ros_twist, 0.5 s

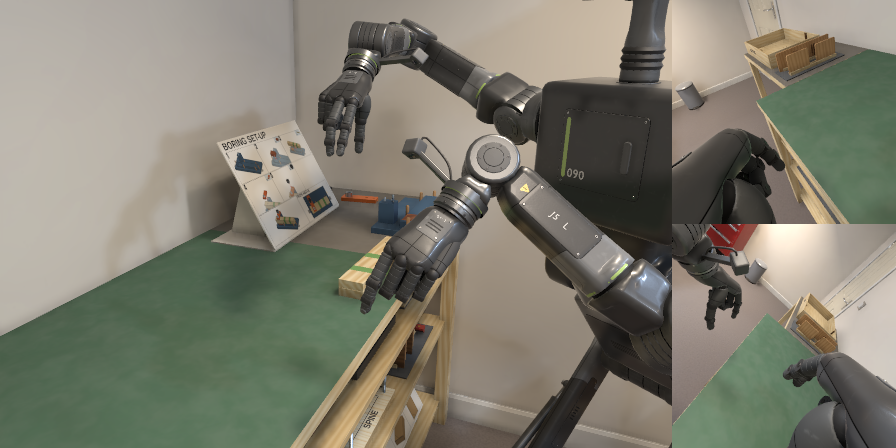R 439 -240 320, 15 6 -99, 78 61 16, 96, tips 15 -12 123, 23 106 124, 6 106 125, -10 40 66, -21 39 60. L 546 26 174, 23 -33 -91, -90 -43 -7, 44, tips 14 -6 125, 15 -87 125, 6 -44 74, -10 -40 66, -21 -39 59. Base. Camera 929 560 498, -48 -82 -32, -86 50 0

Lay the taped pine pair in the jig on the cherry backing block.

right_twist: {linear: {x: -0.026, y: -0.021, z: -0.020}, angular: {x: 0.01, y: -0.04, z: 0.11}}
right_gripper: {position: 0.086}
right_thumb: {thumb_x: 0.000, thumb_y: 0.020, thumb_z: 0.002}
right_index: {index_x: 0.001, index_y: -0.017, index_z: 0.003}
right_middle: {middle_x: 0.001, middle_y: -0.022, middle_z: 0.000}
right_ring: {ring_x: 0.000, ring_y: 0.000, ring_z: 0.000}
right_little: {little_x: 0.000, little_y: 0.000, little_z: 0.000}
left_twist: {linear: {x: 0.001, y: -0.001, z: 0.000}, angular: {x: 0.00, y: 0.00, z: 0.00}}
left_gripper: {position: 0.044}
left_thumb: {thumb_x: 0.000, thumb_y: 0.000, thumb_z: 0.000}
left_index: {index_x: 0.000, index_y: 0.000, index_z: 0.000}
left_middle: {middle_x: 0.000, middle_y: 0.000, middle_z: 0.000}
left_ring: {ring_x: 0.000, ring_y: 0.000, ring_z: 0.000}
left_little: {little_x: 0.000, little_y: 0.000, little_z: 0.000}
cmd_vel: {linear: {x: 0.000, y: 0.000}, angular: {z: -0.002}}
